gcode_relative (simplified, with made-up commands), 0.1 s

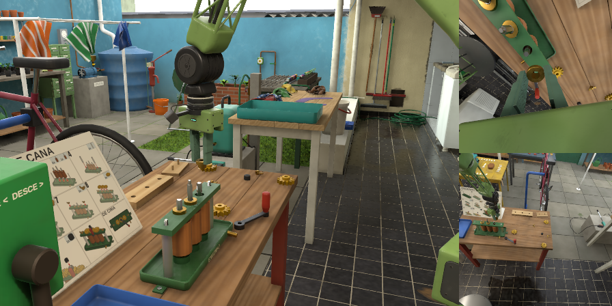R 774 148 209, 0 0 -100, 99 10 0, 31. Base. Camera 26 750 524, 70 -65 -29, -68 -73 0

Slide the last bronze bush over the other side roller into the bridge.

G91 G1 X-4.6 Y5.7 Z-0.1 A0.0 B-0.1 C0.3 S0.0
